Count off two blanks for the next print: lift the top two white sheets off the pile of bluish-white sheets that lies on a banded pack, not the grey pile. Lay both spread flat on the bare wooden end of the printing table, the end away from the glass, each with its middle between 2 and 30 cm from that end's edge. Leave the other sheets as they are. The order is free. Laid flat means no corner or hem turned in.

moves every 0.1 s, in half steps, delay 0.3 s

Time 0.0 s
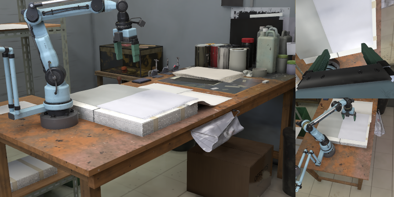C515 R478566639507599508572500431094

hold
R508506498495486495500
R522514497485464489500
R534520494476434485500
R537522494472410484497
R539522493466396485500
R540522495462392488500
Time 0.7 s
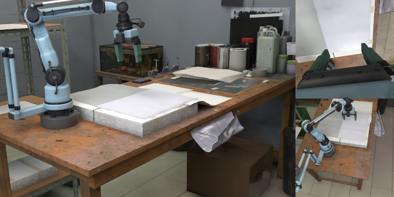C515 R480568639511599503582492443094

R540520495459392491500
R539520493455392494500
R539522493452392497500
R538522495449396499500
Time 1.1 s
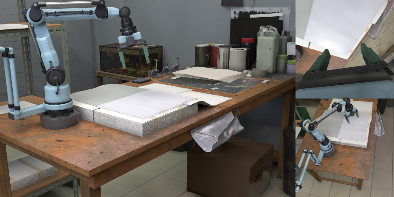C515 R488572638523597491597479512091

R538520495447398502500
R538520495444398505497
R540520495440400507500
R538520495437402510500
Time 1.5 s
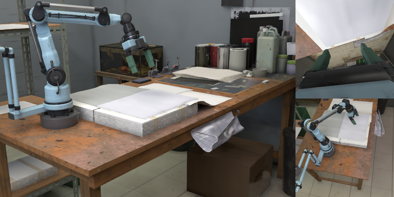C515 R496576637535592480563493578091

R536522496435406513500
R536522496433408513500
R536524496432410516500
R534524496428412518500
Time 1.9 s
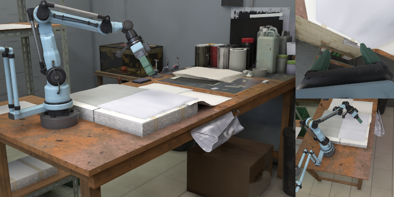C515 R503580636547584472500532595088

R532526497427414521500
R530528497425418521497
R528530498425422523500
R526530498424424526500
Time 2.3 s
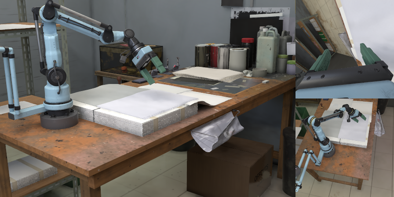C515 R510585635557575466447565554088

R522532499422426528500
R520534498423428530500
R518536498423432530500
R516536498423434532500
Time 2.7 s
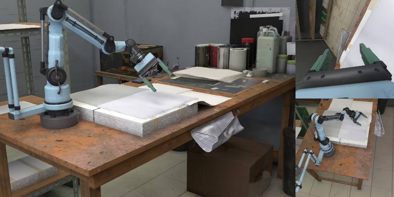C515 R516591634565566463426565483085

R512538499431442530500
R510538500446456525500
R506538499464472514500
R504534499479484509500
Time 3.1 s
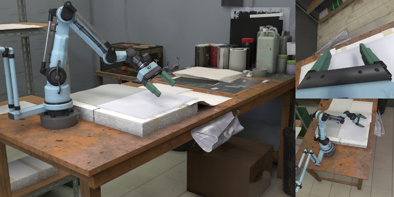C515 R519598634570559461438525426085

R502524500491492504500
R500512500
hold
R500500500500500500500
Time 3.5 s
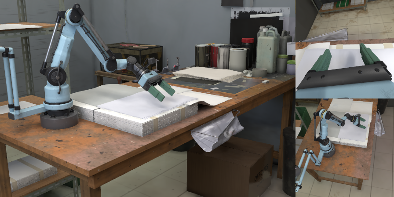C515 R520605634572557461451501413085

hold
R500506500
R497524497
R494544493
R494548493
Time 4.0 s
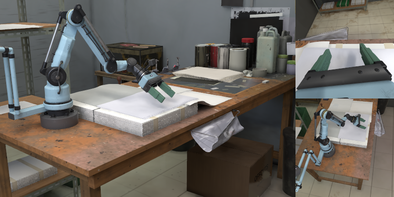C515 R520606634572557461452500412085

R497540497
R500522498
R500516498503500503497
R500516498503502503496
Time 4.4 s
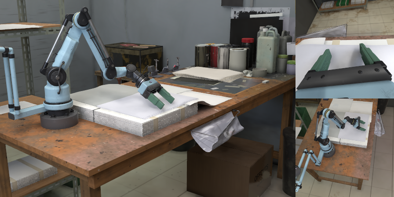C515 R520613633572557461452500412085

R500518498503502503509
hold
hold
hold
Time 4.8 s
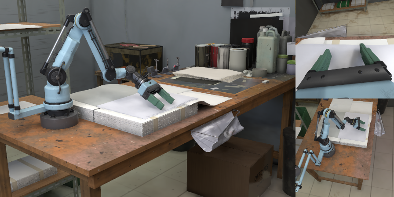C515 R520613633573555460452500412085

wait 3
R500512498504500507490
R500508498504500507490
R499508496503500505490
R497506497503502503490
R497506497503502503490
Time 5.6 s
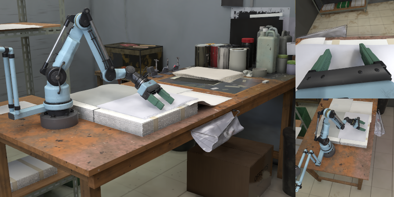C515 R519613633573555460452500412084

R499506496502502502490
R497506497500500502490
R497506495
R499506496502500502490
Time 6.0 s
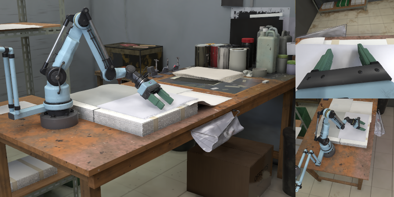C515 R519613633573556460452500412074

R499506496503502503490
R500506498503500503490
R498506498500500502490
R497506497500500502490
